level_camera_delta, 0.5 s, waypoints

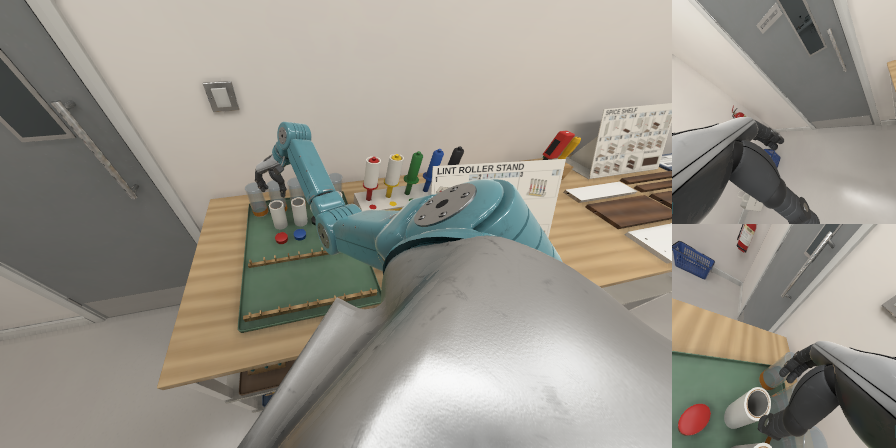R -207 452 593, 0 100 -1, -90 1 44, 60, tips 15 9 124, 21 84 125, 4 85 125. L -536 88 -141, 0 100 0, 85 0 -53, 96, tips 15 12 123, 21 -106 124, 4 -106 125. Base. Head -58 46. Camera 617, 0 72 70, 100 0 0

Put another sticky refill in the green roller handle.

R498571498501500500501t500500500i500500500m500500500 L500500500 B500500500
